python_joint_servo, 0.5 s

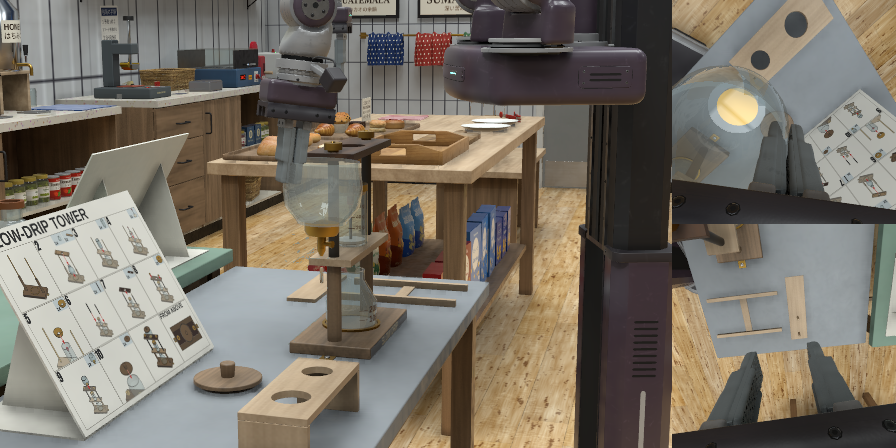R joints 29 12 20 114 0 34 75, 348 -347 447, 0 0 -100, 97 -24 0, 44. L joints 19 21 38 103 -3 10 -87, 401 308 337, 13 5 -99, 93 33 14, 6. Torso joints 901. Base. Camera 354 1727 527, -1 -98 -18, -100 1 -1
right.servo_j([0.506, 0.210, 0.348, 1.989, 0.000, 0.593, 1.303])
right.gripper.move(0.044)
left.servo_j([0.334, 0.367, 0.661, 1.796, -0.047, 0.180, -1.517])
left.gripper.move(0.006)
torso.move(0.901)
base.move(0.000, 0.000, 0.000)

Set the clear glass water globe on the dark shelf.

right.servo_j([0.506, 0.211, 0.348, 1.989, 0.002, 0.593, 1.301])
left.servo_j([0.027, 0.095, 0.600, 2.009, -0.011, 0.313, -1.556])
left.gripper.move(0.000)
